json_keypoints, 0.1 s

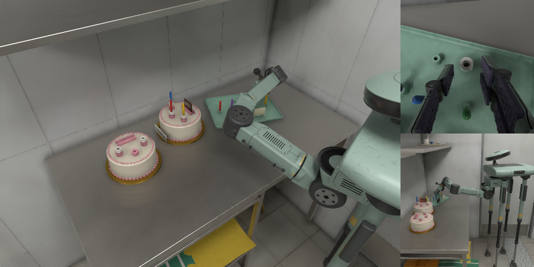R 769 -399 67, 61 -24 -76, -37 -93 0, 39. Base. Camera 174 712 897, 48 -57 -67, -77 -64 0
{"arm": {"points": [696.0, -369.7, 157.2, 779.9, -371.4, 66.6, 758.2, -426.0, 66.5]}, "base": [0.0, 0.0, 0.000]}

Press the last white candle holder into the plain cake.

{"arm": {"points": [696.9, -369.0, 157.3, 780.7, -370.8, 66.6, 758.9, -425.3, 66.5]}}
